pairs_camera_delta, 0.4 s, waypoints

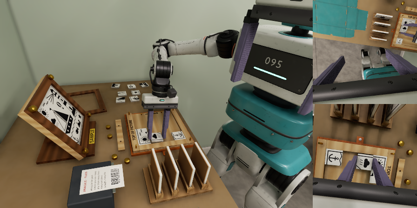R 2 124 728, -8 95 30, -96 1 -28, 47. L 212 -29 353, -5 84 53, -52 -48 71, 128. Base. Camera 1391, 5 -84 -53

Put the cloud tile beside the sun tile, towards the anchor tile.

R: position x=+0 y=+6 z=+1 rotation rx=+0.0 ry=-0.3 rz=+0.0 grip=-6 | L: position x=+0 y=+0 z=+0 | base forward=+0 left=+0 turn_left=+0.0
